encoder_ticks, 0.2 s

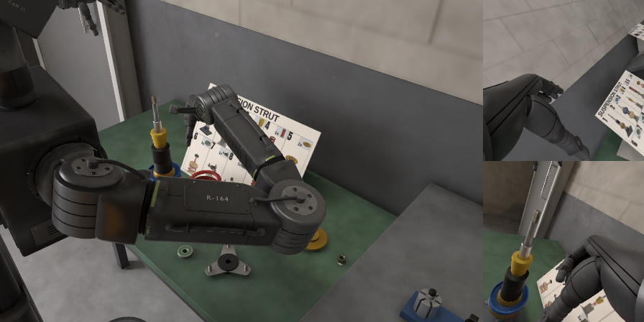R joints 73 38 -72 124 73 -48 34, 402 59 309, -12 41 -91, 53 80 29, 45, tips 14 -25 96, 16 30 90, 4 34 86, -10 47 81, -20 43 72. L joints 126 107 -95 100 133 -65 -34, 401 451 461, 41 -43 -81, -71 41 -57, 81, tips 13 10 103, 18 -89 104, 3 -90 105, -11 -90 102, -24 -88 86. Torso joints 679. Base. Camera -37 -694 835, 51 63 -59, 78 -63 0
2878,2475,1233,3462,2877,1501,2432,45,14,-25,96,16,30,90,4,34,86,-10,47,81,-20,43,72,3481,3267,970,3191,3567,1305,1658,81,13,10,103,18,-89,104,3,-90,105,-11,-90,102,-24,-88,86,679,0,0,2048

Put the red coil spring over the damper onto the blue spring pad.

2802,2564,1229,3534,2752,1595,2381,42,14,-26,96,16,28,88,5,30,81,-10,52,84,-20,47,75,3481,3267,970,3191,3566,1305,1659,81,13,10,103,18,-89,104,3,-90,105,-11,-90,102,-24,-88,86,679,0,0,2048
